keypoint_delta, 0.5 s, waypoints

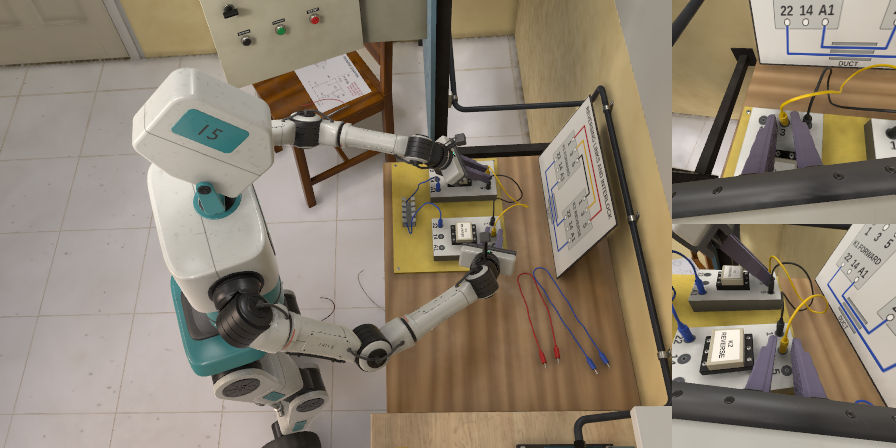R 234 1646 972, 23 54 81, 96 0 -28, 21. L 231 1647 1164, 69 71 16, 23 0 -97, 21. Base. Camera 1708, -9 84 53, 99 11 0

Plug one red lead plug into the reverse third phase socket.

R489385460499500500499500500 L465387492500500500500500500 B500500500
